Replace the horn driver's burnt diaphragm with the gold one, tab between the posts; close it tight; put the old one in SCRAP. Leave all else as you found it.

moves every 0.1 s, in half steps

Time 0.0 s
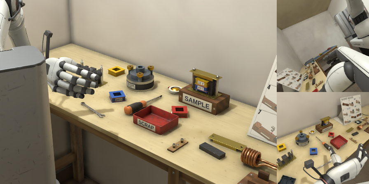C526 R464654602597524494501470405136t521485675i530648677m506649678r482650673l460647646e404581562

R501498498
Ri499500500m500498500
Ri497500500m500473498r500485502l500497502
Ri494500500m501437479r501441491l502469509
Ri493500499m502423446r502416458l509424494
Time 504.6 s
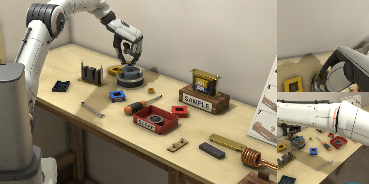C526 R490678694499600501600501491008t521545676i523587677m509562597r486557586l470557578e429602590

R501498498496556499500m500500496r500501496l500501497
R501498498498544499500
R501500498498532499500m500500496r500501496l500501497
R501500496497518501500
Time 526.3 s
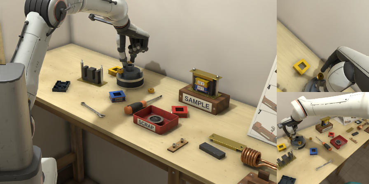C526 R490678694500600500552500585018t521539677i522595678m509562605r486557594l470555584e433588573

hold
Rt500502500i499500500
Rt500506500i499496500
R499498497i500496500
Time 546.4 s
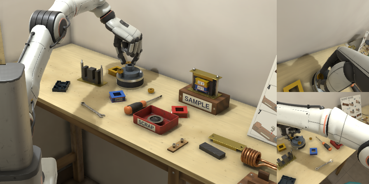C526 R490677695500600501597501476008t520545676i522586678m510562593r486558583l469558575e429611597

R499500497498532499500m500501497r500501497l500501498
R499500497498518499500m500502498r499502498
hold
hold
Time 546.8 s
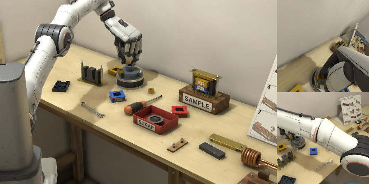C526 R490678695500600501592500461009t520545677i522587678m510564590r486560580l469560573e430622603

hold
R499500497499494502500t503511497i501491497r500501499
R499500497500484500500t501504499i500496499
R499498497500468500500t500499500i500501500r500499500
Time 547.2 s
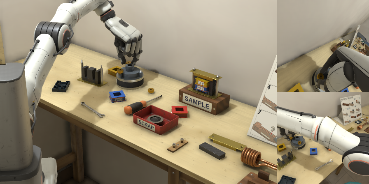C526 R490678694500600500594500467009t521545677i522587678m510564590r486560579l469560573e430618601

R499496497500456500500t499499500r500499500
R499496497502452501500t499498500i500501500
R499496497503446499500t499498500i500502500
R499494497503440499500t500496500i500505500m500500501r500500501l500500501
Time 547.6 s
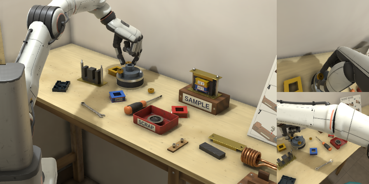C526 R490678694499600499600501503013t520542677i522589678m510564590r486559580l469560573e429602590

R499494497504438499500i499505500m500501505r500497504l500500504
R499494497504436499500m499500507r500498508l501497507
R499494497504436499500t501499500m499499506r500499506l501498504
R501494498503436499500m500496508r500500504l501497506
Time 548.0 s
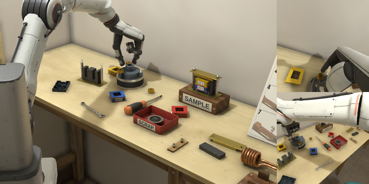C526 R490678694500600499587501548019t521539677i521595679m509563596r486557587l469557579e429591579

R501496498502440501500m500497507r500500503l501498504
R501496498504444501500r500500503l501498504
R503496497504454501500m500500503r500500503l500500503
R503498497504464499500m500501502r500500503l500500502
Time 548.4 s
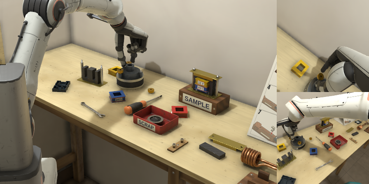C526 R490678694500600499560501580017t521539677i521595679m509560602r486557590l470555583e432588573

R501500498502478501500m500501502r500500503
Rm499501502
R501496498502500501500m499501502
Rr500500501
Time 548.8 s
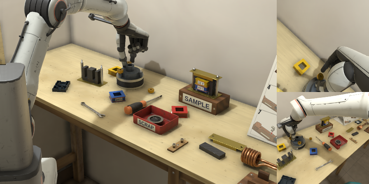C526 R490678694500600500552500585018t521539677i521595679m509561605r486557593l469555584e433588573

Rt500501500i500497500m500501501
Rt500505500i501493500
hold
Rt500505500i501493500
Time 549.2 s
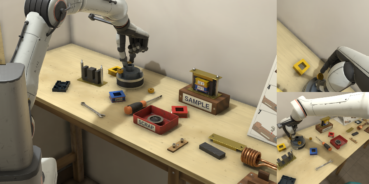C526 R490678694500600500552500585012t521543677i522589679m509562606r486557594l469555584e433588573

R499498497500502500500t500504500i500493500
Rt500501500i500498499
R499500497500502500500t500504499i500494498m500500499r500500499
R499500497500512500500t501508497i502489496m500500496r500500496l501501497
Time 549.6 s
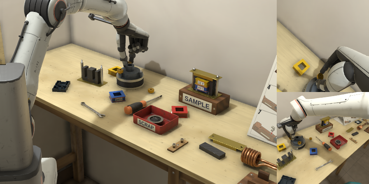C526 R490678694500600500553500584009t521544677i522588679m509562606r486557594l469555584e433588573

R499498497499528502500t501512496i502486495m500499495l501501496
R497498497499542502500i502486496m500500495r500500496
R497498497500552500500m500500495r500500496l501501496
R496498499498560499500m500500496r500500496
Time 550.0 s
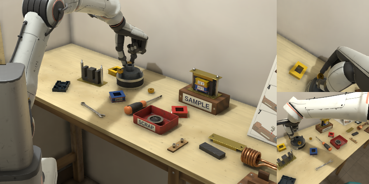C526 R490678694499600501576501565008t521546676i522587678m509562600r486557588l470556580e431589575

R498498499498570499500m500500496r500501496l501501497
R499500497498578499500m500500496r500501496l500501497
R499500497496578499500
R498500499496576499500m500500496r499501496l500501497
